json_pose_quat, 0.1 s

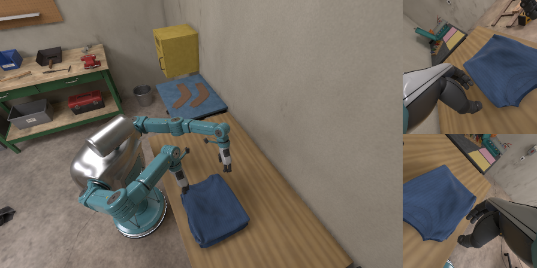R 501 -76 1032, -15 19 -97, 59 -77 -24, 44, tips 15 17 124, 21 76 126, 5 76 126. L 691 81 1022, -9 12 -99, -56 82 15, 44, tips 15 -17 124, 21 -77 126, 4 -76 125. Base. Camera 704 -497 1924, -15 65 -75, 98 20 -2
{"right": {"position": [0.501, -0.076, 1.032], "rotation": [0.115, -0.941, -0.316, 0.039], "gripper": 0.044, "thumb": [0.015, 0.017, 0.124], "index": [0.021, 0.076, 0.126], "middle": [0.005, 0.076, 0.126]}, "left": {"position": [0.691, 0.081, 1.022], "rotation": [0.026, 0.295, -0.952, -0.073], "gripper": 0.044, "thumb": [0.015, -0.017, 0.124], "index": [0.021, -0.077, 0.126], "middle": [0.004, -0.076, 0.125]}, "base": [0.000, 0.000, 0.000]}

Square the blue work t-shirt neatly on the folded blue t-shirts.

{"right": {"position": [0.500, -0.073, 1.030], "rotation": [0.109, -0.941, -0.319, 0.036]}, "left": {"position": [0.691, 0.082, 1.021], "rotation": [0.023, 0.293, -0.953, -0.067], "middle": [0.004, -0.077, 0.125]}}
